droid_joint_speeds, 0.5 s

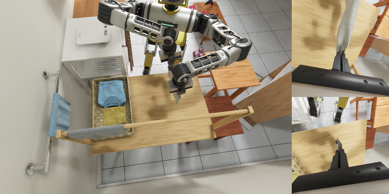R joints 123 9 -100 107 -60 65 66, 312 76 188, 0 21 -98, -43 88 19, 3. L joints 114 27 -105 84 109 -100 -100, 470 152 187, -8 17 -98, -43 88 19, 3. Torso joints 282. Base. Camera 829 60 885, -38 -10 -92, -26 97 0

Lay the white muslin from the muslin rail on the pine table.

[-0.04, -0.01, -0.06, 0.07, -0.06, -0.15, 0.17, 0.97, -0.06, -0.07, -0.04, 0.00, -0.06, 0.00, -0.07, 0.97, 0.000, 0.000, 0.000, 0.000]
